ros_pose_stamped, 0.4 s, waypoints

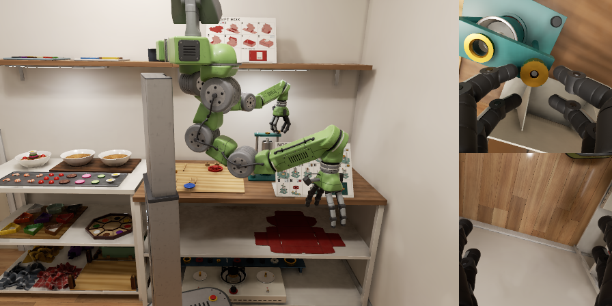R 379 -423 1014, 0 0 -100, 0 100 0, 126, tips 18 -74 147, 18 74 147, -18 74 147, -18 -74 147. L 645 435 1078, 0 1 -100, 100 7 0, 36, tips 18 26 146, 18 -26 146, -18 -23 146, -18 23 146. Base. Camera -233 -1230 1522, 31 90 -30, 95 -32 1
right_pose: {position: {x: 0.3790, y: -0.4226, z: 1.0141}, orientation: {x: 0.000, y: -1.000, z: 0.000, w: 0.001}}
right_gripper: {position: 0.1261}
right_thumb: {thumb_x: 0.0184, thumb_y: -0.0738, thumb_z: 0.1467}
right_index: {index_x: 0.0184, index_y: 0.0737, index_z: 0.1467}
right_middle: {middle_x: -0.0184, middle_y: 0.0737, middle_z: 0.1467}
right_ring: {ring_x: -0.0184, ring_y: -0.0737, ring_z: 0.1467}
left_pose: {position: {x: 0.6450, y: 0.4354, z: 1.0776}, orientation: {x: -0.683, y: -0.730, z: -0.001, w: 0.003}}
left_gripper: {position: 0.0360}
left_thumb: {thumb_x: 0.0181, thumb_y: 0.0257, thumb_z: 0.1462}
left_index: {index_x: 0.0184, index_y: -0.0263, index_z: 0.1461}
left_middle: {middle_x: -0.0184, middle_y: -0.0232, middle_z: 0.1462}
left_ring: {ring_x: -0.0184, ring_y: 0.0234, ring_z: 0.1462}
base: {forward: 0.0000, left: 0.0000, turn_left: 0.000}

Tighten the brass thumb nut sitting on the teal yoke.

right_pose: {position: {x: 0.3787, y: -0.4226, z: 1.0142}, orientation: {x: 0.000, y: -1.000, z: 0.000, w: 0.001}}
left_pose: {position: {x: 0.6578, y: 0.4451, z: 1.0778}, orientation: {x: -0.261, y: -0.965, z: -0.006, w: 0.002}}
left_gripper: {position: 0.0358}
left_thumb: {thumb_x: 0.0181, thumb_y: 0.0263, thumb_z: 0.1462}
left_index: {index_x: 0.0184, index_y: -0.0261, index_z: 0.1462}
left_middle: {middle_x: -0.0184, middle_y: -0.0253, middle_z: 0.1464}
left_ring: {ring_x: -0.0184, ring_y: 0.0250, ring_z: 0.1464}
base: {forward: 0.0000, left: -0.0001, turn_left: 0.000}
